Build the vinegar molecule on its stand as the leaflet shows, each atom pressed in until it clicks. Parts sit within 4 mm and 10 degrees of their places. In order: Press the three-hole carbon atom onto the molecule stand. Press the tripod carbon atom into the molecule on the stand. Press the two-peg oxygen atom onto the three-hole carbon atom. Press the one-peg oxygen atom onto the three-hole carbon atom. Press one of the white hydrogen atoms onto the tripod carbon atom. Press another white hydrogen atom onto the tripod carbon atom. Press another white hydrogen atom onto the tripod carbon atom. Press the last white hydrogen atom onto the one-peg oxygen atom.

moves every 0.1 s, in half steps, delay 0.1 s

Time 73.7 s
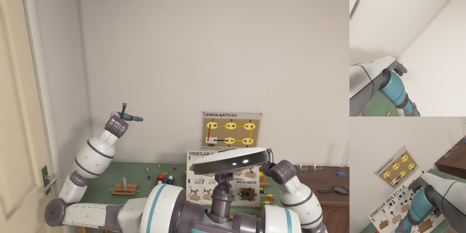C519 R595659534422537550558512581119t521486652i530630654m506630655e675732447 L444609566549526583587498450119t521513652i530370654m506370654e384689471

hold
R500496500e494502504 L500496500
R500488500e482502509 L501490498e504494506
R500480500e481492507 L499480497e505488509
R498472499e488478501 L498470499e506480507
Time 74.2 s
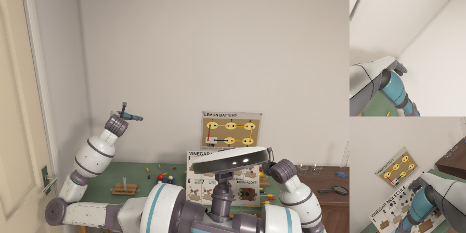C519 R595657533422537550558512581119t521486652i530630654m506630655e673732448 L444607566549526583586498450119t521513652i530370654m506370654e384688471

R499462497e493466497 L501462498e504470506
R501454498e494460499 L501456498e504462506
R500448500e493454506 L501448498e502454505
R500446500e494452508 L500444500e500448504
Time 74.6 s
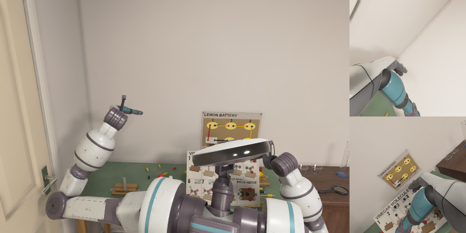C519 R595648533422537550558512581119t521486652i530630654m506630655e671725449 L444598565549526583587498450119t521513652i530370654m506370654e385681473

R500448500e496454503 L499448502e500452504
R500456500e497458496 L500454500e501460503
R500458500e498460495 L501458498503500499500e502462501
R500456500503500499500e497460496 L500458500e502462501
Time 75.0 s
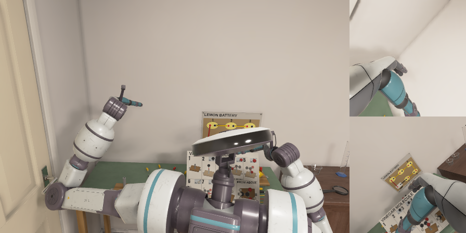C519 R595637533422537550558512581119t521486652i530630654m506630655e670714450 L443587565549526583587498450119t521513652i530370654m506370654e386670474

R500454500e497460501 L500456500500500500500e501458503
R500458500500500500500e496460500 L500458500e502460505
R500462500e495460496 L500460500e503464504
R500460500e497460496 L500458500e504462502
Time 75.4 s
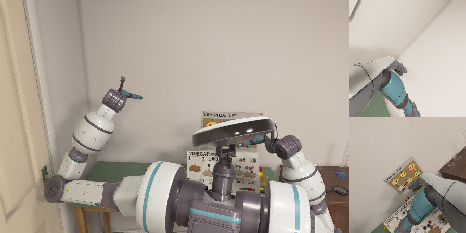C519 R595628533422537550558511581119t521486652i530630654m506630655e669705450 L444578565549525583586498450119t521513652i530370654m506370654e386661475

R500458500e497460496 L499458497e502462501
R500456500e497458496 L499458497e504462502
R498454499e495456496 L498456499e504460502
R501456498e496456494 L500456500e504460502
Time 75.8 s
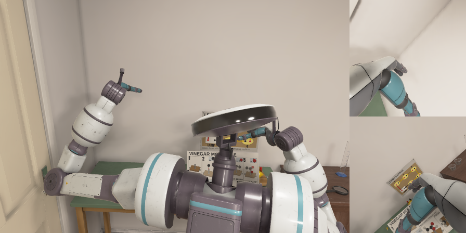C519 R595618533422537550558511581119t521486652i530630654m506630655e669696449 L443568565549525583587498450119t521513652i530370654m506370654e386653475

R501458498e497458492 L500458500e505462503
R500458500e495458491 L501458498e505464503
R500456500e494456489 L501456498e507464503
R500454500e495454487 L500454500502500501500e507462503
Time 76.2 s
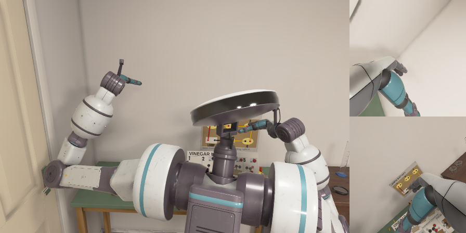C519 R595609533422537550558511581119t521486652i530630654m506630655e668687447 L443559565549525583586498450119t521513652i530370654m506370654e387644476

R500456500e493456486 L500456500e507464503
R500460500e492458483 L500460500e511466505
R500464500e491460481 L500462500e514470507
R500470500e490464473 L501468503498500499500e516476508
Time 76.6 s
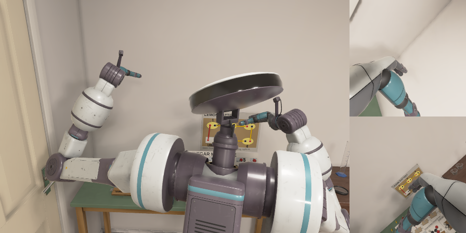C519 R595599533422537550558511581119t521486652i530630654m506630655e666677444 L443549565549525584586499450119t521513652i530370654m506370654e389637477

R502480501e488470468 L502480505e520486505
R501492503e489484477 L502492505e520496509
R501502503497500501500e491498491 L502502505497500501500e515504511
R501506503e497504501 L502506505e507504510
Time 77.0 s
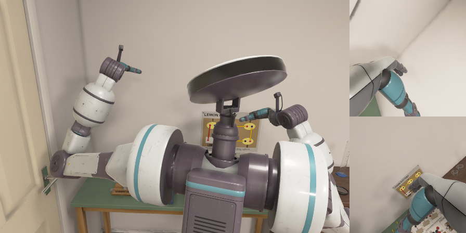C519 R595596533422537550557512581119t521486652i530630654m506630655e664671438 L444546565549526583586498450119t521514652i530370654m506370654e394634478

hold
hold
hold
R499484497
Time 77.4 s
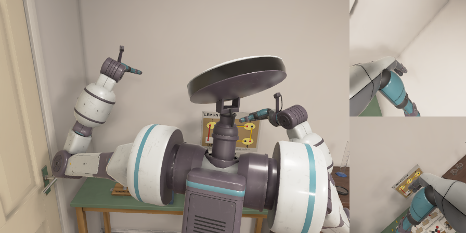C519 R595597534422537550557513581119t521486652i530630654m506630655e663671438 L444546566549526583586498450119t521514652i530370654m506370654e395634479

R500472500
R499452502
R499434502
R500416500
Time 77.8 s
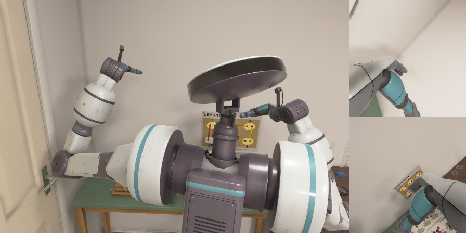C519 R595587534422537550558513581119t521486652i530630654m506630655e664664446 L444546566549526583586498450119t521514652i530370654m506370654e395634479

R500406500
R499400497
R498402499
R500412500
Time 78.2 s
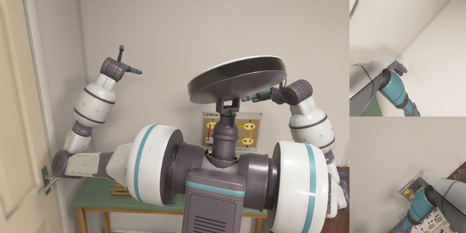C519 R595569533422538550558513581119t521486652i530630654m506630655e665652457 L444546566549526583586498450119t521514652i530370654m506370654e395634479

R500426500
R501446498
R501466498
R500482500
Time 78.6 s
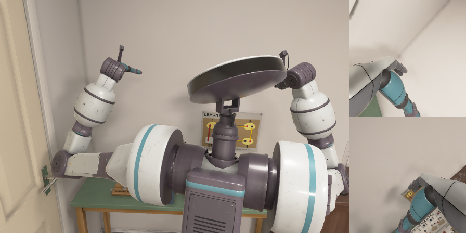C519 R595555533422538550557513581119t521486652i530630654m506630655e666636467 L444546566549526583586498450119t521514652i530370654m506370654e395634479

hold
hold
hold
B502499502
B509496510
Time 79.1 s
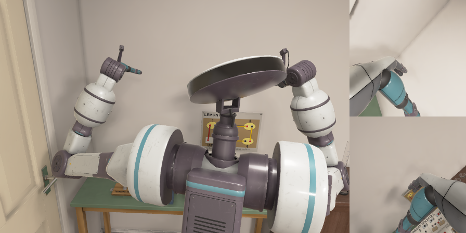C519 R595554534422538550557512581119t521486652i530630654m506630655e665635467 L444546566549526583586498450119t521514652i530370654m506370654e395634479

B519491520
B530487531
B539484540
B547481548
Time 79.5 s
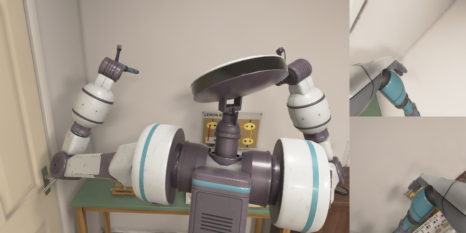C519 R591553544419538544552512585119t521486652i530630654m506630655e667635488 L438546566543526586590498456119t521514652i530370654m506370654e396634476

B553478555
R499500502 B558477560
B561476563
B561476563
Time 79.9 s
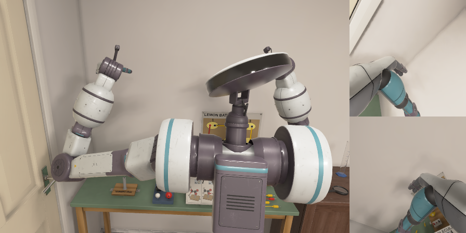C519 R582554569413538532539512591119t521486652i530630654m506630655e665635520 L427546568530526592595498470119t521514652i530370654m506370654e398634473

B560476563
B558477560
R497498497 B554479556
B548481549
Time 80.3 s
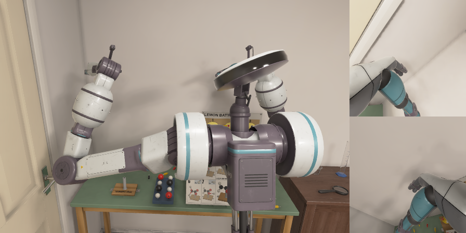C519 R562554601408538513518513597119t521486652i530630654m506630655e652635574 L411546567510526596599498490119t521514652i530370654m506370654e403634467

B540484542
B531487533
B521491523
B511495512
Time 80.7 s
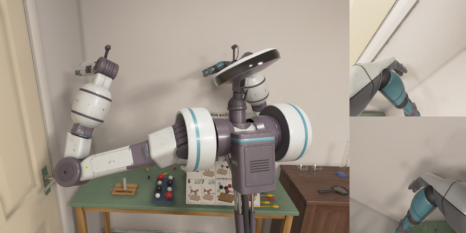C519 R549554616407538502508513599119t521486652i530630654m506630655e644636594 L403546566499526596600498501119t521514652i530370654m506370654e405634465

hold
hold
hold
hold
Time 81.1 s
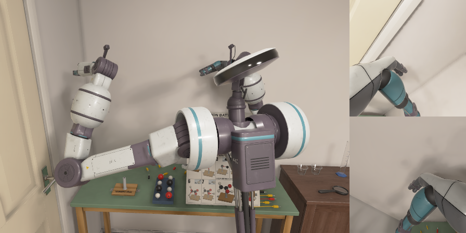C519 R546554617407538500506512599119t521486652i530630654m506630655e641636598 L401546564497526596600498503119t521514652i530370654m506370654e405634465

hold
hold
hold
hold
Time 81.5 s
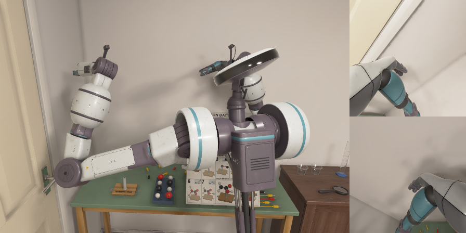C519 R546554617407538501506512599119t521486652i530630654m506630655e641636598 L401546564497526596600498503119t521514652i530370654m506370654e405634465

hold
hold
hold
Li501500500
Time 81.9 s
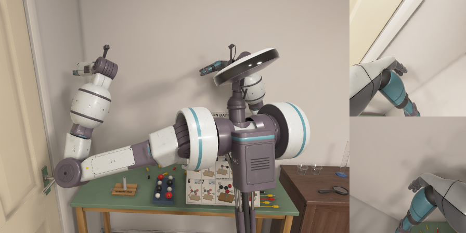C519 R546554617407538501506512599119t521486652i530630654m506630655e641636598 L401546564497526596600498503119t521514652i530370654m506370654e405634464

Li502500500m502500500
Li503500500m503500500
hold
hold
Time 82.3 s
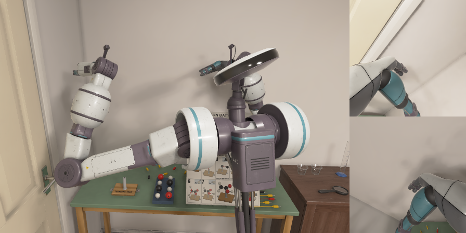C519 R546554617407538501506512599119t521486652i530630654m506630655e641636598 L401546564497526596600498503119t521514652i532371654m507370654e405634465

hold
Li501500500
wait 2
L499498503501500502500
L497498507502500503500
L494498509504498507500
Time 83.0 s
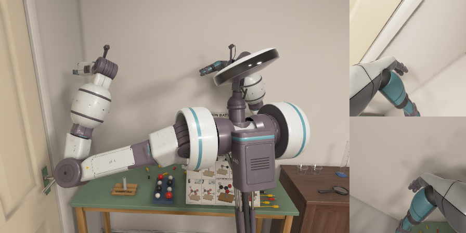C519 R546554617407538501506512599119t521486652i530630654m506630655e641636598 L401546564497526597600499503119t521514652i534371654m509370654e405634465

L493496512506498510500
L494494516506498513500
L491492520508498516500e504512495
L492492522510496520500e507518496
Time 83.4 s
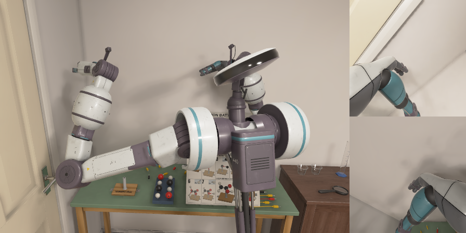C519 R546554617407538501506512599119t521486652i530630654m506630655e641636598 L399544568494521597600507505119t521514652i534371654m509370654e406636465

L494492523511496524500e511524498
L496490524513496527500e511526498
L500492526512498530500e512530497
L506494527510498534500e513532499
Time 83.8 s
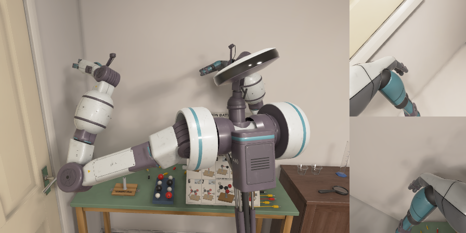C519 R546554617407538501506512599119t521486652i530630654m506630655e641635598 L398542573488512599597524509119t521514652i534371654m509370654e408640464

L512492526510496538500e515534497
L520500528511498543500e519538493
L530504528510500546500e521540491
L540508529508500550500e521540491
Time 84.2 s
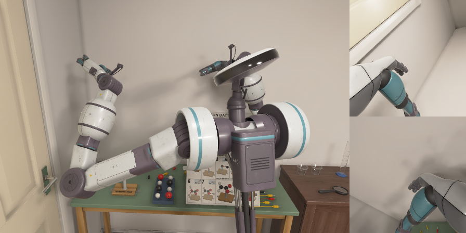C519 R546554617407538501506512599119t521486652i530630654m506630655e641636598 L401540579484501599585551513119t521514652i534371654m509370654e410646462

L550516530506500553500e522542490
L562524529502502556500e524544489
L573536532502504558500e526544485
L584548534498504560500e527542483
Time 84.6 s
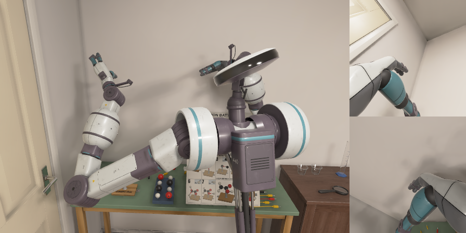C519 R546554617407538501506512599119t521486652i530630654m506630655e641636598 L413544585486492599558580515119t521514652i534371654m509370654e414653460

L594562535495506563500e529542482
L600576533493508564500e529542479
L604594533489510564500e529540474
L608608531486510564500e529536474
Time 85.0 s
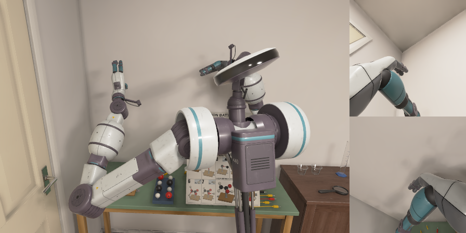C519 R546554617407538501506512599119t521486652i530630654m506630655e641636598 L434558592492491599516598511119t521514652i534371654m509370654e420662456

L610622527485512565500e528534473
L607636522480514565500
L601648516476516563500
L594654509477516560500e529528472
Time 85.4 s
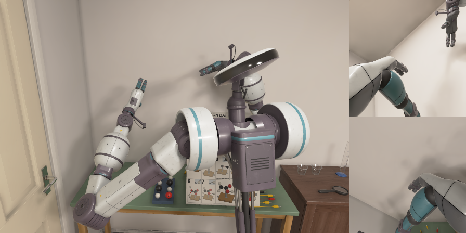C519 R546554617407538501506512599119t521486652i530630654m506630655e641636598 L457586597501501600468595500119t521514652i534371654m509370654e426669450

L588662503476518558500e532530472
L578666495473518558500e527522471
L568664487471518554500e521514470
L558664479471516552500e518510469
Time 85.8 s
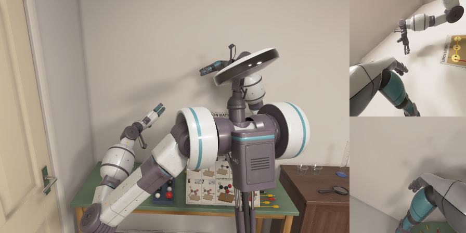C519 R546554617407538501506512599119t521486652i530630654m506630655e641635598 L476622597507519598430571492119t521514652i534371654m509370654e433676443

L548656471471516547500e517508470
L539650465470516546500e513506472
L530638462472516542500e511504476
L523626459472514537500e512504478
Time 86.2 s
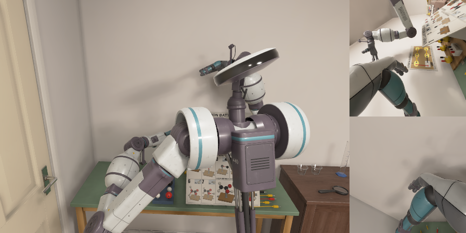C519 R546554617407538501506512599119t521486652i530630654m506630655e641636598 L486656590507539592409539490119t521514652i534371654m509370654e439680436

L516614459473512532500e513504480
L512600459476512530500e511504484
L507588460479510526500e510504486
L505574463481508522500e510504489
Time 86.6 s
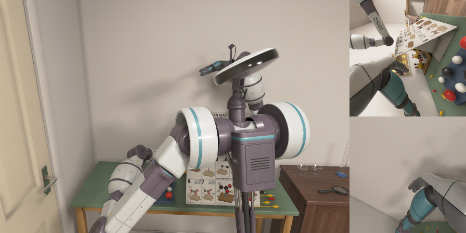C519 R546554617407538501506512599119t521486652i530630654m506630655e641635598 L489681581503555583401514494119t521514652i534371654m509370654e443682431

L503560467483508518500e507502493
L502548473485506514500e506502494
L500534481489504512500e505502497
L500522488493502507500e503502498
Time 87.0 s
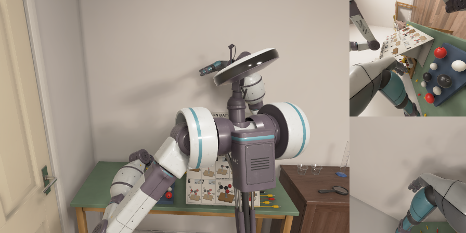C519 R546554617407538501506512599119t521486652i530630654m506630655e641636598 L489694574499564577400500499119t521514652i534371654m509370654e446683428

L500512493495502503500
hold
hold
hold
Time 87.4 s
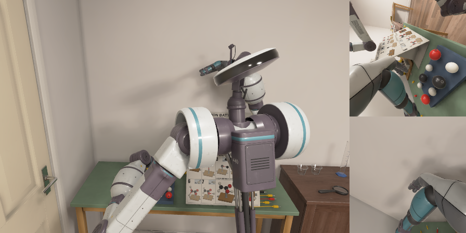C519 R546554617407538501506512599119t521486652i530630654m506630655e641636598 L489696573498566575400498499119t521514652i534371654m509370654e445683428

L502500499t500499500i500504501m500501500
L503502501t500496501i500507501m500505500
L504506500t500493501i500510501m500508500
L507508500t500491501i500510500m500510500
L509508499500498500500t500489501i500510500m500510500
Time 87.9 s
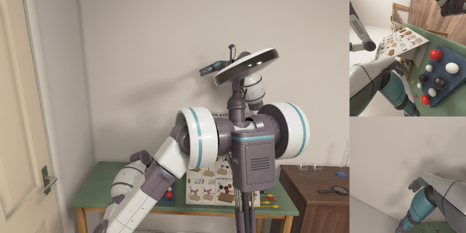C519 R546554617407538501506512599119t521486652i530630654m506630655e641636598 L489697573498566575400498499113t522510653i534378655m509374654e446683428

L509508499t500489500i500510500m500511500
L509510499t500489500i500511500m500511500
L509510499t500489500i500511500m500511500
L509512499t500490500i500511500m500511500
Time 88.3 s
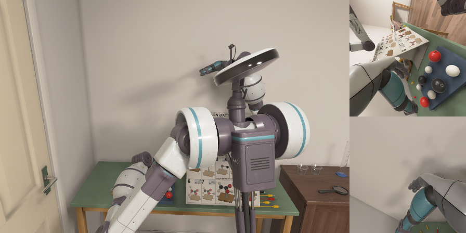C519 R546554617407538501506512599119t521486652i530630654m506630655e641636598 L491699573498566575400498499086t522496653i534391655m509388654e447684427

L510512501t500489500i500510500m500511500
L510510501t500490500i500505500m500511500
L507510500500498500500t500490500i500505500m500505500
L507510500t500498500i500504500m500505500
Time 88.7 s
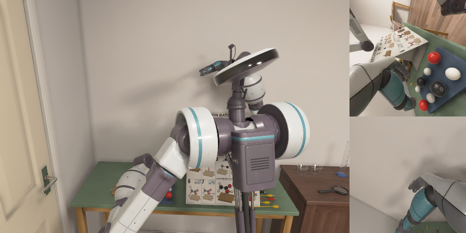C519 R546554617407538501506512599119t521486652i530630654m506630655e641636598 L493701573498566575400498499060t522484653i534404655m509402655e449685427

L509510499t500498500m500503500
L509510499t500499500m500502500
L510512501t500487498i499507499m500506499
L510510501t500498500i500500499m501501500
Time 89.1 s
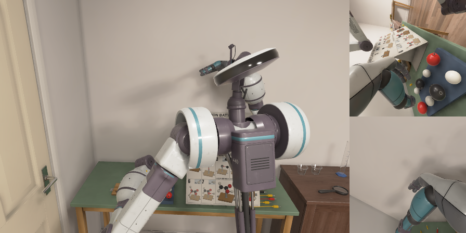C519 R546554617407538501506512599119t521486652i530630654m506630655e641636598 L495703572497566575400498498052t522479653i534407655m509406654e451687426

L509510499i500499500
L509510499t500504501
L509510499500498500500m500499500
L509510499
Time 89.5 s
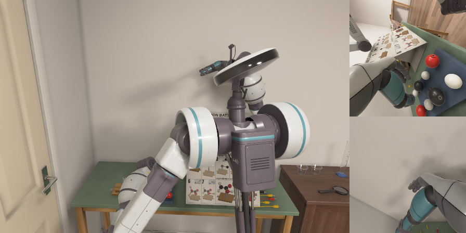C519 R546554617407538501506512599119t521486652i530630654m506630655e641636598 L497706572497566575400498498048t522476653i533408655m509408654e453688426

L507508500
L506506501
hold
hold
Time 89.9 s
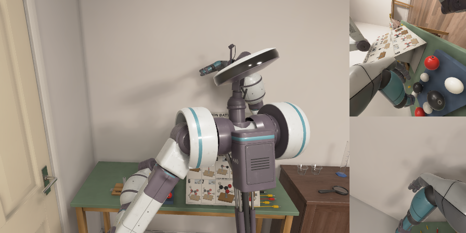C519 R546554617407538501506512599119t521486652i530630654m506630655e641636598 L499708572496566575400498497049t522476654i534408655m509407654e454689426

L500500500
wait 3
L501504502
L500508504
L500512507
L501516509503498501500
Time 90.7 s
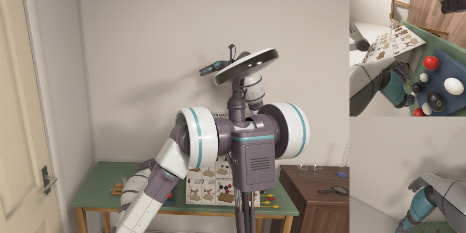C519 R546554617407538501506512599119t521486652i530630654m506630655e641636598 L499709573496566575400498497049t522476654i534408655m509407654e455689426

L502520511
L501520509
L501518509
L501518509
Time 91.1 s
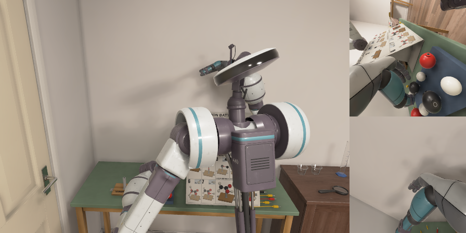C519 R546554617407538501506512599119t521486652i530630654m506630655e641635598 L499713575496565576400498496049t522476654i534408655m509407654e457691427

L498518508
L499516506
L500512504
L500508504
